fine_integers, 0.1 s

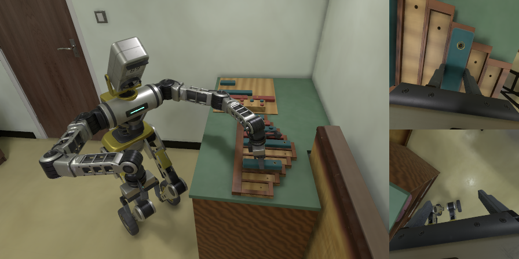R 502 -229 899, 0 0 -100, 0 -100 0, 110. L 627 296 833, 15 13 -98, 64 -77 0, 43. Base. Camera 1097 -426 1652, -64 49 -60, 65 76 -7
50213,-22873,89880,-31415,6,3,11000,62699,29581,83343,-28797,-10325,-2879,4288,0,0,0

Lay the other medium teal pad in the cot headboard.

50216,-22868,89883,-31416,6,3,11000,62791,29498,82517,-28698,-10404,-3047,3305,0,0,-3
